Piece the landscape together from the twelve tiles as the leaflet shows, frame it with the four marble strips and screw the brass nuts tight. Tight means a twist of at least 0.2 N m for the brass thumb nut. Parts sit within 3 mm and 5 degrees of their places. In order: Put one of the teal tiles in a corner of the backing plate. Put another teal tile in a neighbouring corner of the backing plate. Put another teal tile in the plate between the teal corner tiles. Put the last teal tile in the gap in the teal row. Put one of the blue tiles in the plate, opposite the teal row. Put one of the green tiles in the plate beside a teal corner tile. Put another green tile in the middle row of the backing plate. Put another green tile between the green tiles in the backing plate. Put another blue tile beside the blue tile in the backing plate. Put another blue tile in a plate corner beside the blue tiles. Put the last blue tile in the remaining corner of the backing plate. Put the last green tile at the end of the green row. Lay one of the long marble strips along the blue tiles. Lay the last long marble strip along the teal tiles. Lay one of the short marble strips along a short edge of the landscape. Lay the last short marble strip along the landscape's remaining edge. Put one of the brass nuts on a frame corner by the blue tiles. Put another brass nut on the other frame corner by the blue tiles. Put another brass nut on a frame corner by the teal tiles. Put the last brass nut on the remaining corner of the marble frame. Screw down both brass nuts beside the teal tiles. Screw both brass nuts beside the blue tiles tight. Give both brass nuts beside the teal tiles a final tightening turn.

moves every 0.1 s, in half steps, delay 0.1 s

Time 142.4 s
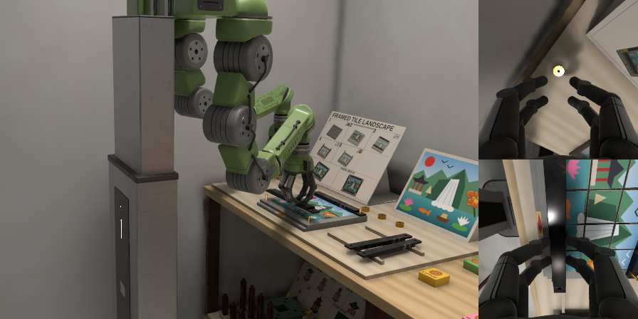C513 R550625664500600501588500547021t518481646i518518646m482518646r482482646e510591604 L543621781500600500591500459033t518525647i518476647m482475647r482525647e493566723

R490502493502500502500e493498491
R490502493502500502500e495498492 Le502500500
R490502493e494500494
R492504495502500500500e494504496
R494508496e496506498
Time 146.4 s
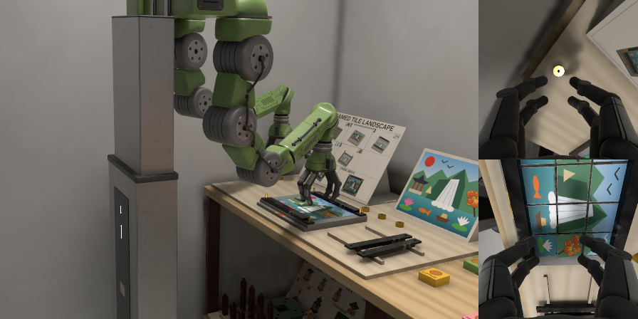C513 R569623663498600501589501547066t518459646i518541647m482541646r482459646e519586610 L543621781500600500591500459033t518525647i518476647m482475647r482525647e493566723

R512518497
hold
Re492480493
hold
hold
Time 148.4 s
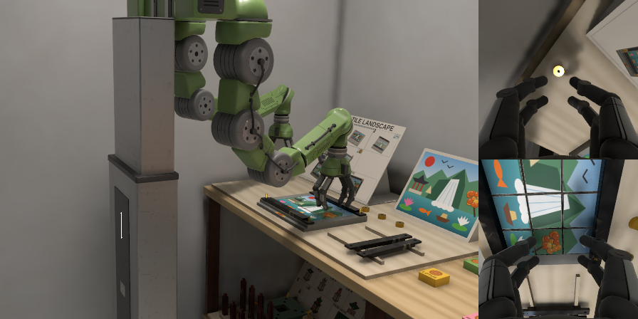C513 R578626665500600501589500547066t518459646i518541647m482541646r482459646e525587614 L543621781500600500591500459033t518525647i518476647m482475647r482525647e493568723

hold
hold
hold
hold
hold
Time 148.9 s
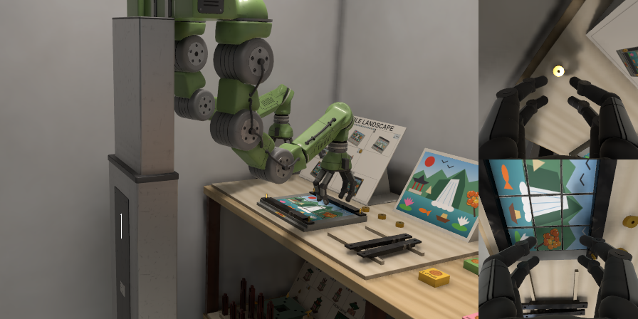C513 R578623665500600500589500546066t518459646i518541647m482541646r482459646e525586614 L543621781500600500591500459033t518525647i518476647m482475647r482525647e493568723

R498500496
R500500494
hold
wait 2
R506496472500482498500t500506500i500494500m500494500r500506500
R515494441500462498500t500511500i500489500m500489500r500511500
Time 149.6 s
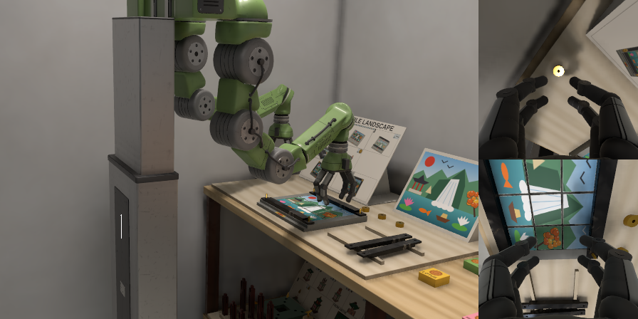C513 R579623664500600500589500547066t518459646i518541647m482541646r482459646e525586614 L543621781500600500591500459033t518525647i518476647m482475647r482525647e493568723

R523496411500444500500t500512500i500488500m500488500r500512500
R528498394500430500500t500512500i500488500m500488500r500512500
R531500384500424500500t500502500i500496500m500497500r500503500
R533500384498424500500t500506499i500490498m500490498r500510498
R533500384498424500500t500503500i500496500m500496500r500504500
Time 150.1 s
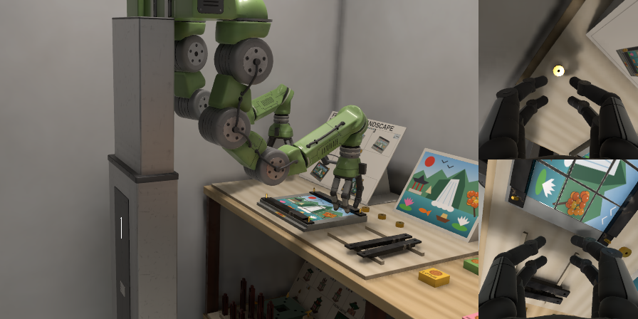C513 R585622642500600501553499585037t518474646i518527647m482527647r482473647e521584604 L543621781500600500591500459033t518525647i518476647m482475647r482525647e493568723

R533500384498424500500t500505499i500494499m500494499r500506499
R531500384498422498500t500500501i500500501m500500501r500500501
R531500384498422498500t500503499i500495499m500495499r500504499
R531500388498426498500t500500501i500502501m500502501r500499501 L498498498
R530500396496434500500
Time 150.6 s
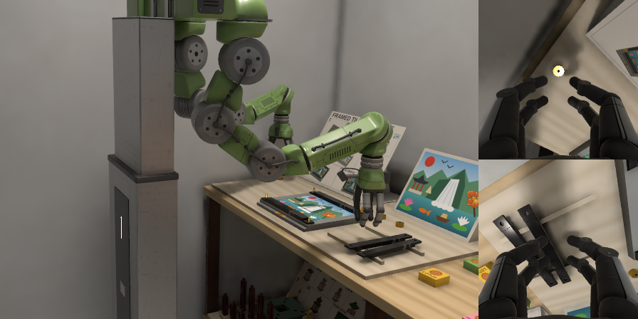C513 R594623611500600502484498599028t518478646i518521646m482521646r482479646e520579597 L543621781500600500591500459033t518525647i518476647m482475647r482525647e493568723

R522502421496450500500m500503501
R514504449498466498500t500499500i500501500
R506502474498482498500r500499500
hold
hold
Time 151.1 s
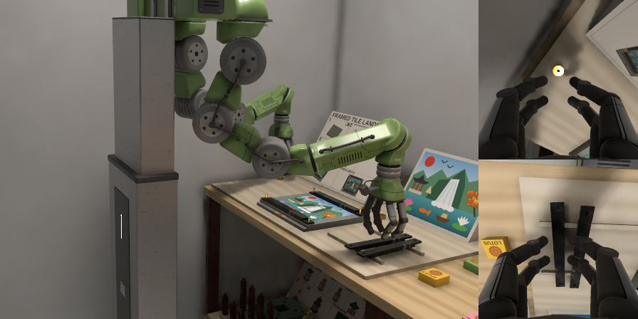C513 R599624593500600501446499584030t518477647i518523647m482523647r482478647e524577594 L543621781500600500591500459033t518525647i518476647m482475647r482525647e493568723

hold
R498500500500500500500
hold
R498508500
R498524502
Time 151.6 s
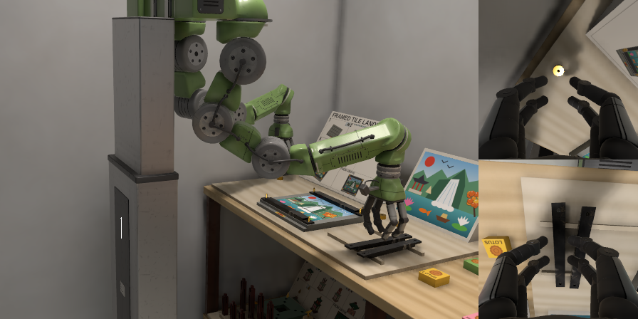C513 R599624593500600500446500584030t518477647i518523647m482523647r482477647e524577594 L543621781500600500591500459033t518525647i518476647m482475647r482525647e493568723

R498538502
R498544502
R498540500500500500500
R498530500
R498516500
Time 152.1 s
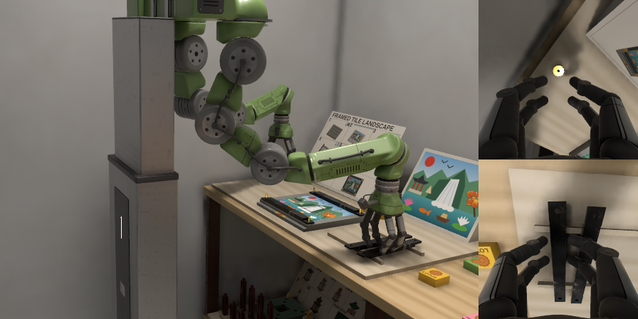C513 R599634594499600500446500584030t518477647i518523647m482523647r482477647e523581594 L543621781500600500591500459033t518525647i518476647m482475647r482525647e493568723

R498506500
hold
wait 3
Rt500503500i500497500m500497500r500503500
Rt500505500i500495500m500495500r500505500
Rt500505500i500495500m500495500r500505500
